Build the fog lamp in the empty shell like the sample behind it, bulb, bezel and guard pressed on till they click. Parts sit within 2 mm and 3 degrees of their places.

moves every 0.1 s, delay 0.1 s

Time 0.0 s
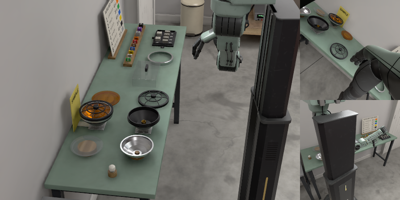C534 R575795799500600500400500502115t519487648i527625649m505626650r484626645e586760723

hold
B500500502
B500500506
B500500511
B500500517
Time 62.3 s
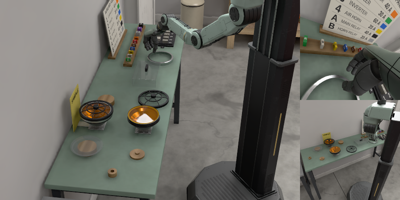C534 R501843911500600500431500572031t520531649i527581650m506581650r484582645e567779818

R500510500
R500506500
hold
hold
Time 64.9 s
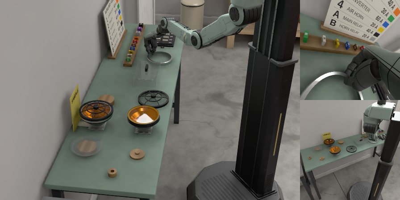C534 R501845911500600501431500572004t520543649i527567650m505567650r484562646e567779817

R499463489500497499500t501513496
R497460481499496499500t501516495i499492497m501495498
R495465469499495500500i500492497
R494473459499494500500t501516494
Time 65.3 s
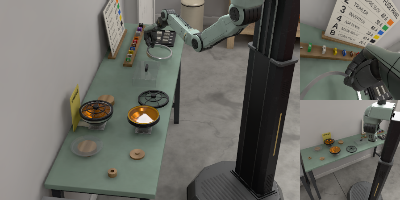C534 R500830906500600501428500570004t520543649i527567649m505566650r484561646e568782814

R493485452499494499500m500495497
R492492448499493499500
R492496446499492499500
R492497446499492499500
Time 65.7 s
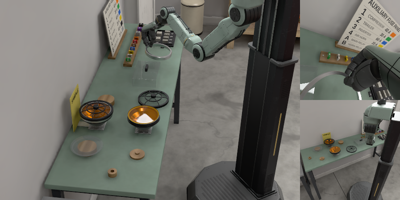C534 R497822887500600501422499563004t520543648i527567649m505566649r484561646e569792803

R492497446498492499500
R492497446498492499500
R492497446499491499500
R492498446499490499500
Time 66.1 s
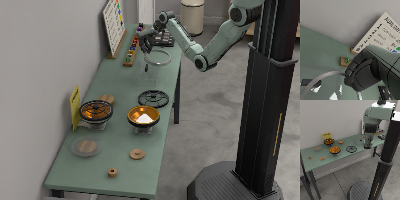C534 R493820863501600501415500553004t520543648i527567649m505566649r484561646e571800791

R492498446498490499500
R492497446498491499500
R492497446499491499500
R492497446499490499500
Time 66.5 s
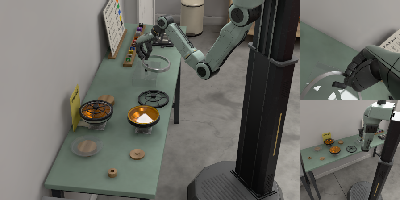C534 R490819840502600501409501541004t520543648i527567649m505566649r484561646e572804780

R492497446499490499500
R491497446499490500500
R492498445498490500500
R492497446498490499500
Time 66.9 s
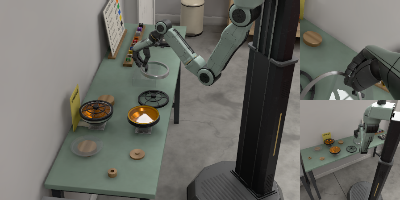C534 R486817816502600501404502527004t520543648i527567649m505566649r484561646e574808771

R492497447499490499500
R491497447499490499500
R492497447499491499500
R493497446499491500500
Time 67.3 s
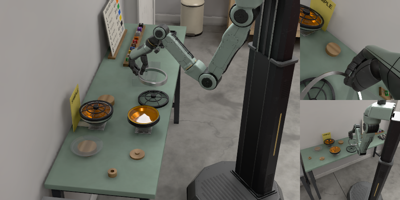C534 R482816790503600501401503511004t520543648i527567649m505566649r484561646e573809762

R492497446499491500500
R492498447499491499500
R492498447499492499500
R492498447499492500500
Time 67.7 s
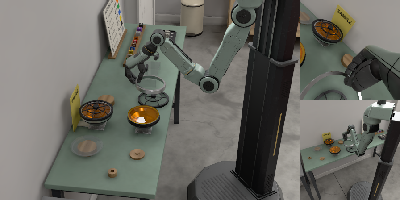C534 R478815766504600501400504497004t520543648i527567649m505566649r484561646e572809756

R492497447499492500500
R493498447499493500500
R493499447499493500500t500515495m500494497
R492499447499494499500
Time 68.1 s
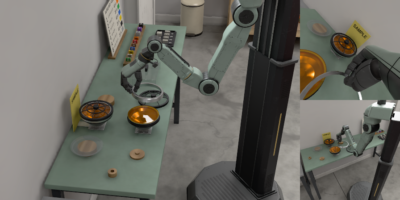C534 R475814746504600501401504488004t520543648i527567649m505566649r484561646e570809751

R492499448499495500500
R493501448499495500500
R494505457499496500500
R496508470499497500500
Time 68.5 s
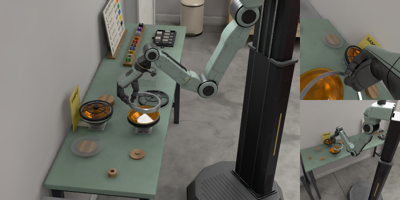C534 R471814723504600501402505479004t520543648i527567649m505566649r484561646e565807743

R498507484
hold
hold
R500500501
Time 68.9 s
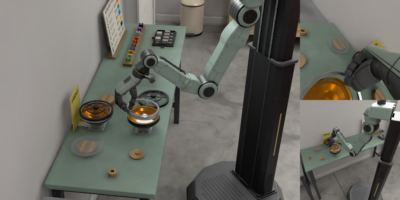C534 R470817714504600501403504476004t520543648i527567649m505566649r484561646e565806740

hold
R500503500
R501508501502500498500
R501512502503500497500
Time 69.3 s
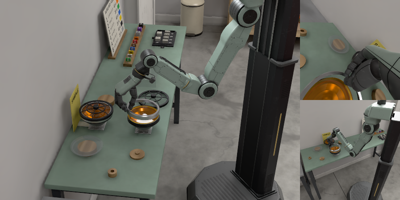C534 R470817714504600500403504477004t520543648i527567649m505566649r484561646e565807741

R500512501502500498500
R500510500
R500507500
R501506500
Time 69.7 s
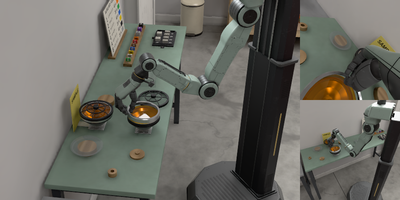C534 R470823715507600503403508477004t520543648i527567649m505566649r484561646e566807741

R501505500
R500504500
R499504500
R500504500t499515495m501494498
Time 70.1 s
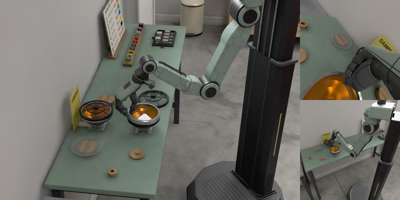C534 R470825715507600503403508477004t520543648i527567649m505566649r484561646e567807741

hold
hold
R500500500t499509497i500495498m500496498
R500499500t500502500i500499500m500499500
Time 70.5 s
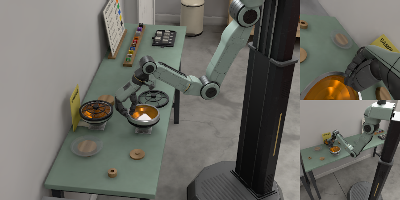C534 R470826715507600503403508477004t519543648i527567649m505566650r484561646e568808741

Rt500499500i500501500m500500499r500501500
R500498500m500501500
R500496500t500500499i500501500m500501500r500502500
R500494500t500500499i500501500m500502500r500502500
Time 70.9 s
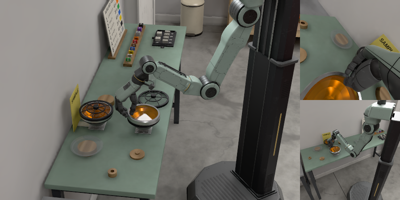C534 R470825715507600503403508477007t519541649i527568650m505567649r484562646e567807741

R500492500t500497500i500505500m500505500r500505500
R502491501t500493500i500508500m500509500r500510500
R506492501499500501500t500490500i500511500m500512500r500513500
R511494502t500489500i500512500m500512500r500517500
